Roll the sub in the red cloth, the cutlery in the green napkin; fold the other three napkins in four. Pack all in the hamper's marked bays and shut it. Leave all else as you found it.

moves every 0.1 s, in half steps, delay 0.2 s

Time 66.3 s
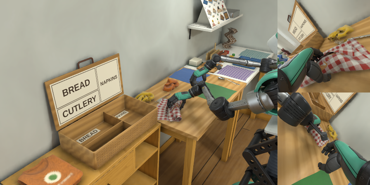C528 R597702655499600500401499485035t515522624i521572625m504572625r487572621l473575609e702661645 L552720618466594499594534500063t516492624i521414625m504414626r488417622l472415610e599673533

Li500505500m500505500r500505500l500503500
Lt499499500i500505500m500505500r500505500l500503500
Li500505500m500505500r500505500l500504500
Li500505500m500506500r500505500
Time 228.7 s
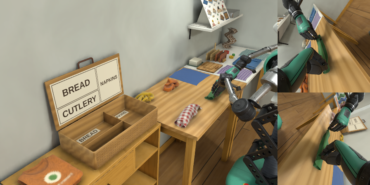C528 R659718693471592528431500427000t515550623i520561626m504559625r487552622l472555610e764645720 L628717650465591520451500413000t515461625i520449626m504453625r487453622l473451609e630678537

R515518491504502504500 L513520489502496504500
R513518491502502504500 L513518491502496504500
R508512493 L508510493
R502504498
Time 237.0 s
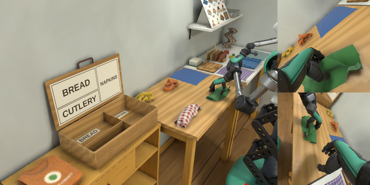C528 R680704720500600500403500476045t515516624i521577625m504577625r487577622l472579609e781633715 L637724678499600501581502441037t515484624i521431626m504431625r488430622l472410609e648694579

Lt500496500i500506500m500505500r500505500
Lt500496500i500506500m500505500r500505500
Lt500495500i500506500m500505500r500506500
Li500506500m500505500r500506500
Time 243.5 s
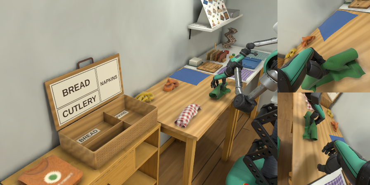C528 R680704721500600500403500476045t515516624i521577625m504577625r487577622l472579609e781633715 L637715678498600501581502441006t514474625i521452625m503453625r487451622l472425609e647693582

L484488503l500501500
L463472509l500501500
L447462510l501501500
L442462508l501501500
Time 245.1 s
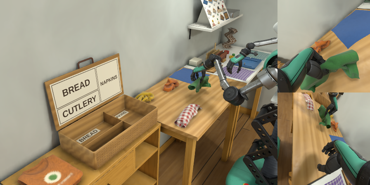C528 R680704721500600500403500476045t515516624i521577625m504577625r487577622l472579609e781633715 L593701676499600500581501441006t514474625i521452625m503453625r487451622l472429609e629680581

L420498470l501501500
L419498468l501501500
L419496466
L421498462l500501500
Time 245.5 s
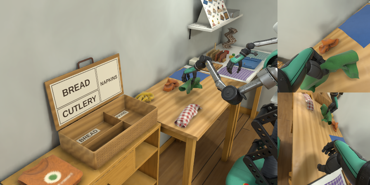C528 R680704721500600500403500476045t515516624i521577625m504577625r487577622l472579609e781633715 L578701671499600500581501441006t514474625i521452625m503453625r487451622l472430609e625677578

L425498459
L429498459
L433496459l500501500
L441496458
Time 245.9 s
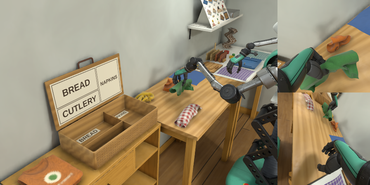C528 R680704721500600500403500476045t515516624i521577625m504577625r487577622l472579609e781633715 L560701662499600500581501441006t514474625i521452625m503453625r487451622l472431609e622673575

L445498458502498502500l500501500
L451502458l500501500
L453502457l501502500
L453502457
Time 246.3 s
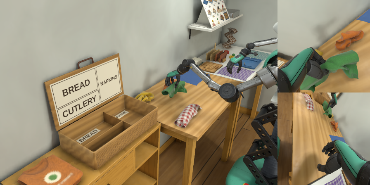C528 R680704721500600500403500476045t515516624i521577625m504577625r487577622l472579609e781633715 L550701655499600501581502441006t514474625i521452625m503453625r487451622l472432609e619671572

L455506457
L455508457
L459510457l500501500
L459510457
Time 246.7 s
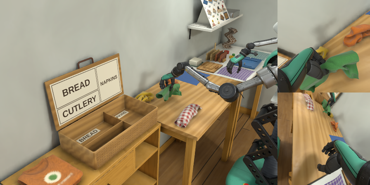C528 R680704721500600500403500476045t515516624i521577625m504577625r487577622l472579609e781633715 L539703645499600501581502441006t514474625i521452625m503453625r487451622l472433609e617669570

L461510455l500502500
L463510457
L476508468
Ll501502500
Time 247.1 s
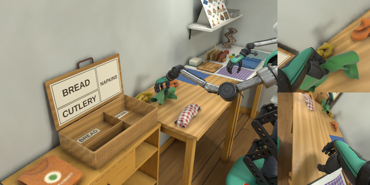C528 R680704721500600500403500476045t515516624i521577625m504577625r487577622l472579609e781633715 L532705637499600501581502441006t514474625i521452625m503453625r487451622l472434609e616667568

hold
hold
Ll501502499
hold
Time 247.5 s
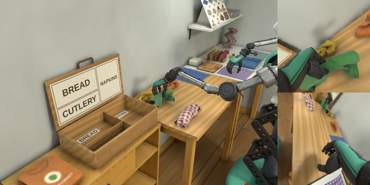C528 R680704721500600500403500476045t515516624i521577625m504577625r487577622l472579609e781633715 L529706634498600501581502441006t514474625i521452625m503453625r487451622l472436610e616666567

hold
hold
hold
hold
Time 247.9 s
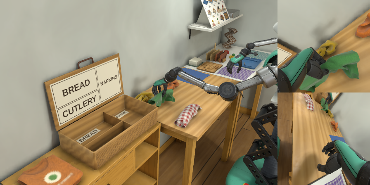C528 R680704721500600500403500476045t515516624i521577625m504577625r487577622l472579609e781633715 L529706634498600501581502441006t514474625i521452625m503453625r487451622l472437609e616666567

L500500500500500502500
L502508498507500510500e506514475
L504518498513500519500
L506526496518500525500
L506524496518500525500
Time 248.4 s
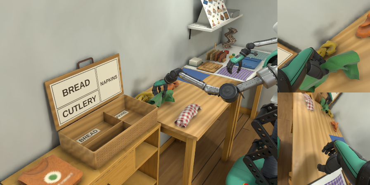C528 R680704721500600499403500476045t515516624i521577625m504577625r487577622l472579609e781633715 L529708634492599505581510442006t514474625i521452625m503453625r487451622l472437609e617669563

L504524498518500525500
L506524498518502523500
L510524495511502515500
L513522491507500508500
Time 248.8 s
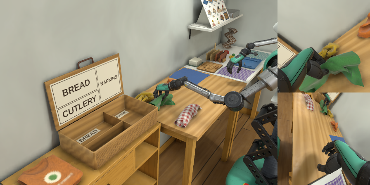C528 R680704721500600499403500476045t515516624i521577625m504577625r487577622l472579609e781633715 L529713634474595518577531444006t514474625i521452625m503453626r487452622l472437609e624677555

L519522487502500504500
L527522480502500504500
L528520478
L527518480
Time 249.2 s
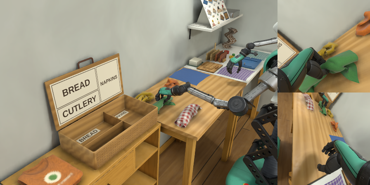C528 R680704721500600499403500476045t515516624i521577625m504577625r487577622l472579609e781633715 L533718631470593521575536445006t514474625i521452625m503453626r487452622l472437609e628681550

L523514484
L519512487498500496500
L517510489498500494500
L515508489496500494500
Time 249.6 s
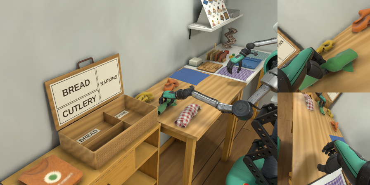C528 R680704721500600500403500476045t515516624i521577625m504577625r487577622l472579609e781633715 L538721627470593521575536445006t514474625i521452625m503453626r487452622l472438609e632683545

L515506489496500494500
L513506491496500494500
L508504495l500499500
L504502498
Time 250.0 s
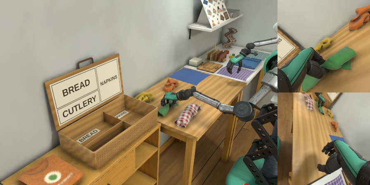C528 R680704721500600500403500476045t515516624i521577625m504577625r487577622l472579609e781633715 L541722625474595518577532444002t515470624i521453624m503453626r487453621l472438609e632683543

hold
hold
hold
hold
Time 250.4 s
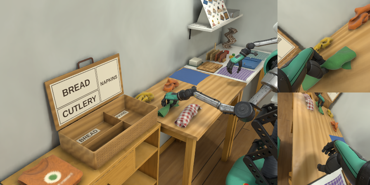C528 R680704721500600500403500476045t515516624i521577625m504577625r487577622l472579609e781633715 L542722625474595518577531444001t515470624i521453625m503453626r487453621l472437609e632683543

hold
hold
hold
hold
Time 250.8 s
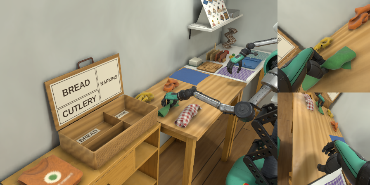C528 R680704720500600500403500476045t515516624i521577625m504577625r487577622l472579609e781633715 L542722625475595518577531444001t515469624i521453625m503453626r487453621l472437609e632683542

hold
L500502500
hold
hold
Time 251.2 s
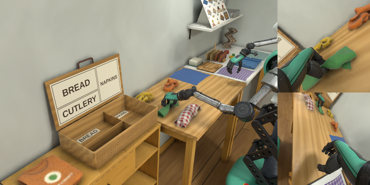C528 R680704720500600500403500476045t515516624i521577625m504577625r487577622l472579609e781633715 L542722625475595518577531444001t515469624i521452625m503453626r487453621l472437609e632683543

hold
hold
hold
hold
